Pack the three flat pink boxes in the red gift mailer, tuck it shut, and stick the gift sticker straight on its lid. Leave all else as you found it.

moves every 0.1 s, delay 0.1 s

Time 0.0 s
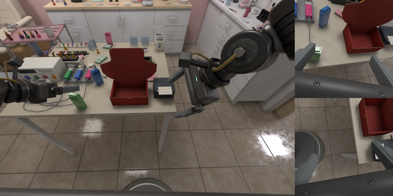C551 R522581313452585521491471595110e616519307 L420594338534561571594483469110e346568260

hold
R500498500 L500498500
R500493500e500493500 L500493500e500493500
R500485500e500485500 L500485500e500485500
R500478500e500479500 L500478499e500479500
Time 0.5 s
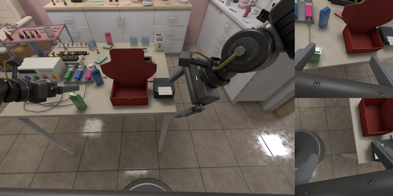C551 R522581313452585521491471595110e616519307 L420594338534561571594483469110e346569260

R500473499e501475498 L501473499e501477503
R501474499e501475498 L501474499e501477503
R500476500e500477499 L500476500e500477501
R500481500e500481501 L500480500e500480499
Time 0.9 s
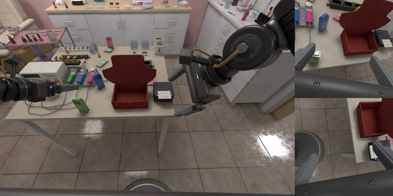C551 R522579313452585521491471595110e616519306 L420592338534561571594483469110e346569261

R500480500e500480501 L500480501e500480500
R500478500e500478500 L500478501e500478500
R500478500e500478500 L500478500e500478500
R500479500e500479500 L500478499e500479500
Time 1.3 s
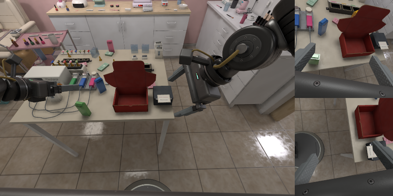C551 R522579313452585521491471595110e616518306 L420592338534561571594484469110e347568261

R500479500e500479500 L500479499e500479500
R500479500e500479500 L500480500e500479500
R500480500e500480501 L500481500e500480499
R500484499e500482502 L500484500e500480497
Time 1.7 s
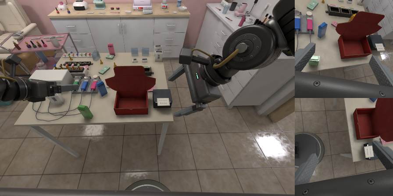C551 R522579313452585521491471595110e616518306 L420593338534562571594484469110e346568261

R500491499e500488502 L500490500e499486497
Re500496501 Le501494497
hold
R500499501
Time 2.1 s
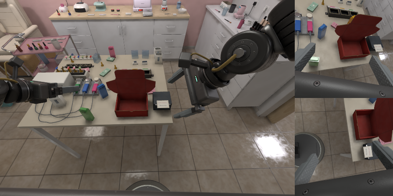C551 R522581313452585521491471595110e615519307 L420595338534562571594484469110e346568260

hold
hold
R500497508499504502500 L508502507499501503500e509508524
R499495518498508503500 L517505515497503507500e519510549
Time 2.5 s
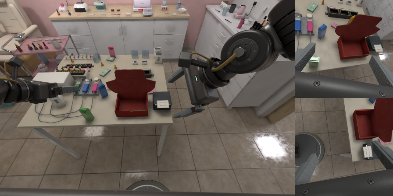C551 R521580314451585522493471596110e616519307 L421595339534562571594484469110e348570263

R500495528498512505500 L527507525496504510500e527503566
R501495535498515506500 L532509531495504511500e532491568
R504494539498517506500 L535509532496504509500e534485560
R506493540498518506500 L534508530496504508500e532484551
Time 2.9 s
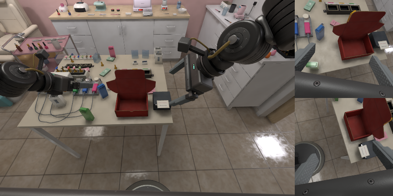C551 R521579326450582528514475596110e617521307 L433598350529570565593495464110e359568288

R509494540498519507500 L530507526497503506500e530483541
R511496540498520507500 L525506522498502504500e524481530
R516498541499520506500 L515504513499501502500
R519500541500519506500 L506502505
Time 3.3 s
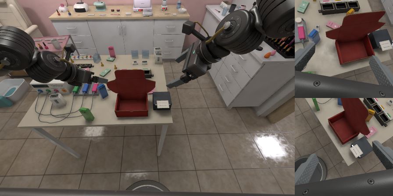C551 R525577341451579538538480590110e619524307 L443601359526574562592500461110e368563300

R522501539500519506500
R524502537500519506500
R529505535501520505500
R533508533501520505500
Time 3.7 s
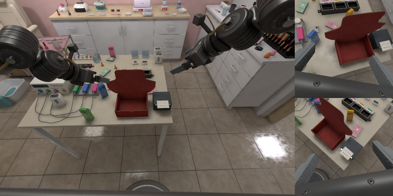C551 R536578359458575551565485575110e623530306 L444601360526574561592500461110e369562301

R537512529501520505500
R539516524500520505500
R541522514500520505500e516514489
R540528503499518504500e519515486
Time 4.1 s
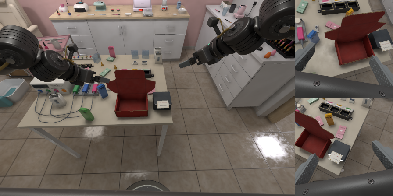C551 R550584369467573561582490556110e627535304 L443601360526574561592500461110e369562301

R535532489498515504500
R527533478497512504500
R517529473496508504500
R510524473496505503500
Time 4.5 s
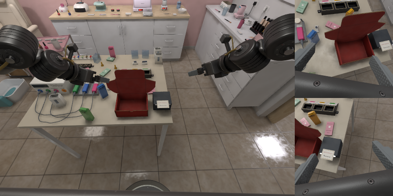C551 R563596364476573564592496539110e635541298 L443601360526574561592500461110e369562301

R504514482497502502500
L499500500
hold
R500500500500500500500
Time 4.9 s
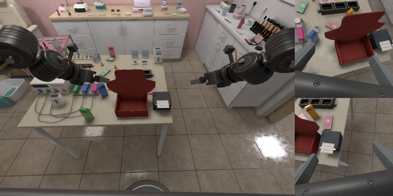C551 R565601358476574562593500536110e639545294 L443601360526574561592500461110e369562301

R500500500
hold
B501500502
B503500507
B506500514
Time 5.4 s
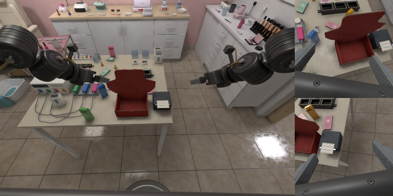C551 R564601358476574562593500536110e639545294 L443601360526574561592500461110e369562301

B509500522
R498500502 L498501501 B513500530
B516501537
B518501543
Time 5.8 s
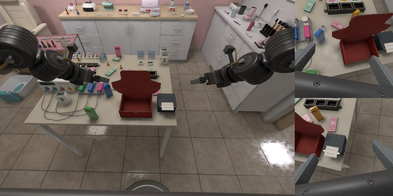C551 R564601358476574562593500536110e639545295 L443601360526574562592500461110e369562302

B521501549
R499500500 B524501555
L499500500 B527501561
B529502566
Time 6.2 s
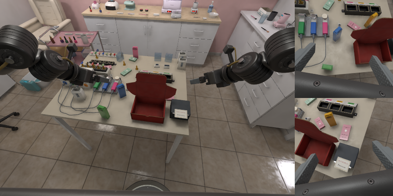C551 R564601358476574562593500536110e638545295 L443601360526574562592500461110e369562301

B530502571
L498500500 B532502576
R498499500 B534503578
B535503581
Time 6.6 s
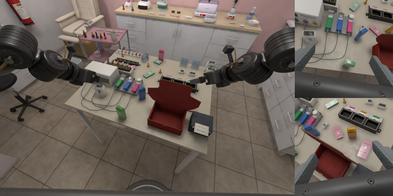C551 R564601358476574562593500536110e638545294 L443601360526574561592500461110e368562301

B535503581
B536503582
B536503583
B537503584
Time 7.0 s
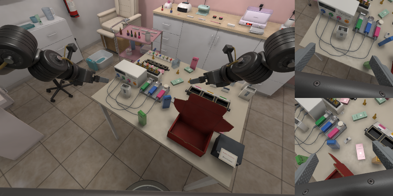C551 R564601358476574562593500536110e638545294 L443601359526574561592500461110e368562300

B536503584
B536503583
B535503580
B534503578
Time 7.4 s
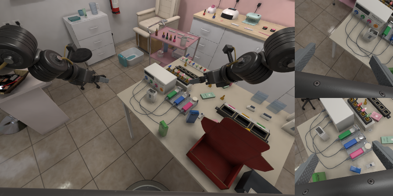C551 R564601358476574562593500536110e638545294 L443601359526574561592500461110e368562300

B532503574
B530503569
R500499498 B528502564
B526502559
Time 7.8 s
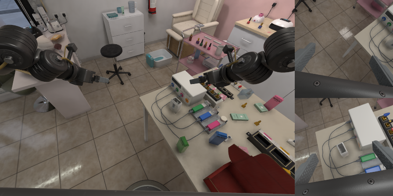C551 R564601358476574562593500536110e638545294 L443601360526574561592500461110e369562300

B524502556
B522502551
B519502542
L501500499 B516501535
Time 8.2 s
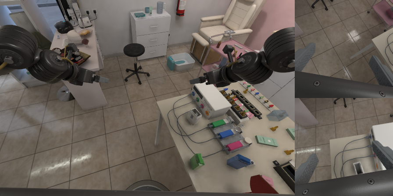C551 R564601358476574562593500536110e638545294 L443601359526574561592500461110e369562300

R501499498 B512501529
B509501524
R502499497 B506501518
R502500498 L501499499 B503501510
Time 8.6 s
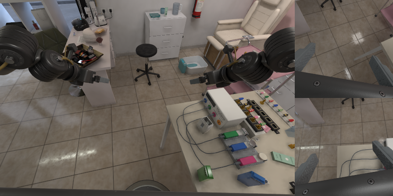C551 R564601358476574562593500536110e639545294 L443601359526574561592500461110e369562301

R501500499 L501499500 B501501503
B501501496
B501501489
B502501481
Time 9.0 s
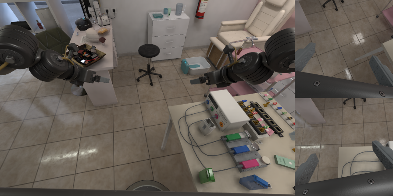C551 R564601358476574562593500536110e639545294 L443601360526574561592500461110e369562301

B502501475
R502500500 L501500500 B503501469
L502500500 B503501463
B504501456
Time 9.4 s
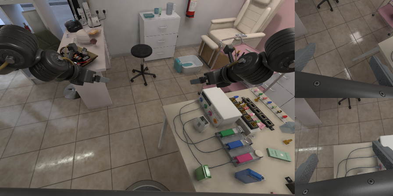C551 R565601358476574562593500536110e639545294 L443601360526574561592500461110e369562301

B504501450
B505501446
R501500499 B506501441
B506501437
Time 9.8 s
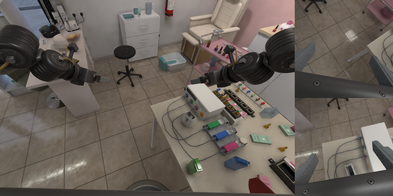C551 R565601358476574562593500536110e639545294 L444601360526574561592500461110e369562302

R500500500500501500500 B506501431
R501500500 L501499500 B507501427
B508501423
L501500500 B508501419
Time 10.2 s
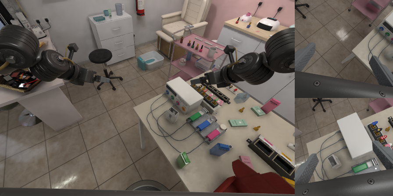C551 R565601358476574563594500535110e639545294 L444601360526574561592500461110e370562302

L501500500 B508501416
B508501413
B508501410
R501499498 B509501409
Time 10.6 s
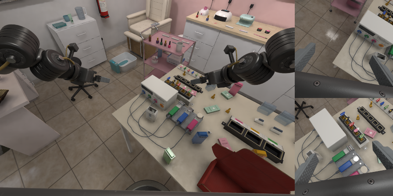C551 R565601358476574563594500535110e639545294 L444601360526574561592500461110e370562301

B509501409
L500500500 B509501407
R500500500 B509501407
B510501409
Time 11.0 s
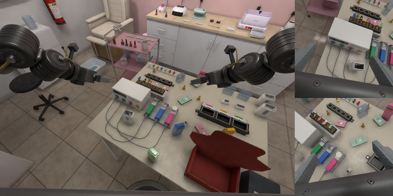C551 R565601357476574563594500535110e639545294 L444601360527574561592500461110e370562302

B510501408
B510501409
B509501413
B509501415
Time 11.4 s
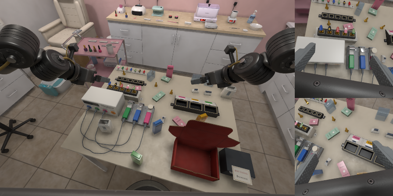C551 R565601357476574563594500535110e641545290 L444601360526574561592500461110e372562306

B509501418
B509501422
R499500500 B508501425
B507502428
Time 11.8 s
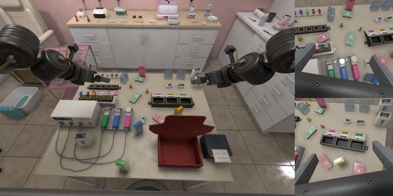C551 R565601357476574563594500535110e641545290 L444601360526574561592500461110e372562306

B507502434
B506502439
L499499499 B506502444
R499499500 B505502449
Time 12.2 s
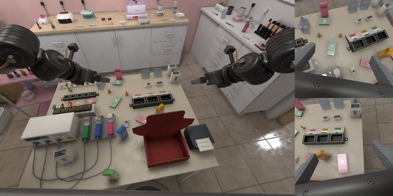C551 R565601358476574563594500535110e639545294 L444601360526574561592500461110e369562302

L498500499 B505502455
B504502461
R499500500 B503502468
B502502475
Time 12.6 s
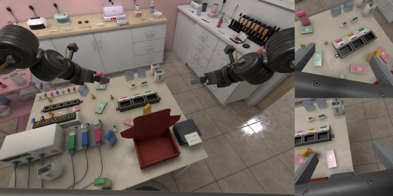C551 R565601358476574563594500535110e640545293 L444601360526574561592500461110e370562303

B502502482
R499499499 B501502488
R498500500500499500500 L498500499
hold
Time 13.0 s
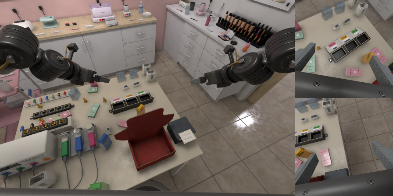C551 R565601358476574563594500535110e639545294 L444601360526574561592500461110e369562302

hold
hold
hold
hold
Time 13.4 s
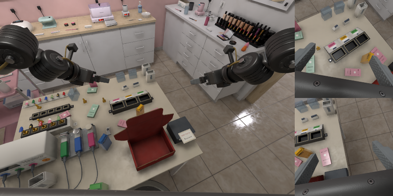C551 R565601358476574562593500536110e639545294 L443601360526574561592500461110e369562301

hold
L504503498499496500460e507493507 B500500500
L507506496498492501500e513486515
L511510494497488501500e521476522
